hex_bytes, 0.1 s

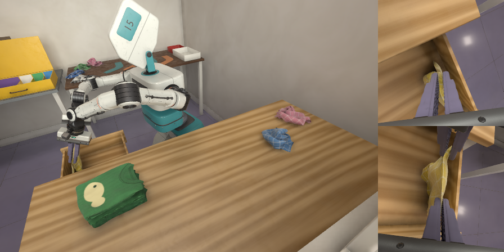R -654 630 743, -22 86 -46, -83 -41 -37, 3. L -611 634 638, -39 91 -16, -90 -41 -15, 10. Base. Camera 1450, -3 59 81, 100 6 0

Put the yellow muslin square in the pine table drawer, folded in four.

7F473181C8317FC810FFF7CF7368168357F0800F57800800800
